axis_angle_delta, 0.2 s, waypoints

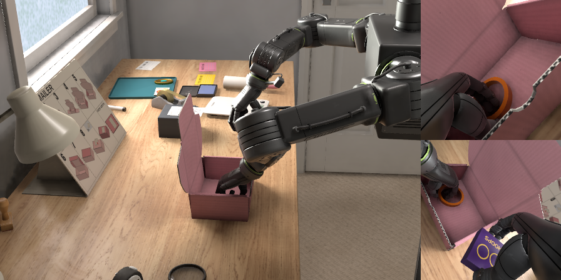R 429 -151 907, -19 -9 -98, 89 41 -21, 49, tips 11 9 104, 20 70 105, 5 71 105, -8 36 47, -18 35 43. L 455 35 766, 0 0 -100, -99 12 0, 18, tips 13 -23 104, 20 -54 105, 5 -55 105, -8 -34 54, -18 -33 48. Base. Camera 282 1381 1590, 15 -89 -43, -99 -16 -2

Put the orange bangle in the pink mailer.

right position: 0.0 0.0 0.0; gripper: 3.4; thumb: 0.5 3.8 -1.1; index: -0.2 -2.1 -0.4; middle: -0.1 -1.9 -0.4; ring: 0.0 -0.1 0.0; little: 0.1 -0.1 0.1
left position: 0.0 0.0 2.4; gripper: 1.9; thumb: 0.0 0.0 0.0; index: 0.0 0.0 0.0; middle: 0.0 0.0 0.0; ring: 0.0 0.0 0.2; little: 0.0 0.0 0.1
base: 0.0 0.0 0.0
